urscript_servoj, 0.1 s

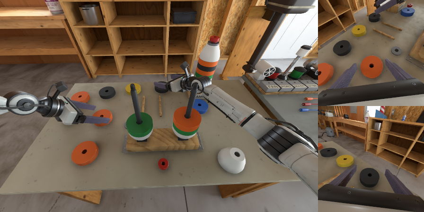R joints 55 19 -55 64 -125 28 -5, 747 -31 75, 73 54 -43, 59 -80 0, 110. L joints -56 117 26 108 -70 15 -18, 523 280 44, 49 -42 -77, -65 -76 0, 110. Torso joints 279. Base. Head 0 46. Camera 150 0 489, 69 0 -72, 0 -100 0
servoj([0.9595, 0.3244, -0.9549, 1.1218, -2.1765, 0.4972, -0.0906]) # right
rq_move(36) # right
servoj([-0.9745, 2.0466, 0.4577, 1.8857, -1.2192, 0.2690, -0.3195]) # left
rq_move(37) # left
set_torso([0.279])
set_base([0.000, 0.000, 0.0000])
set_head([0.0014, 0.8098])

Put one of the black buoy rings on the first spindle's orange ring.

servoj([0.9591, 0.3255, -0.9547, 1.1229, -2.1765, 0.4975, -0.0906]) # right
servoj([-1.0492, 2.0792, 0.4729, 1.8563, -1.2129, 0.2120, -0.3278]) # left
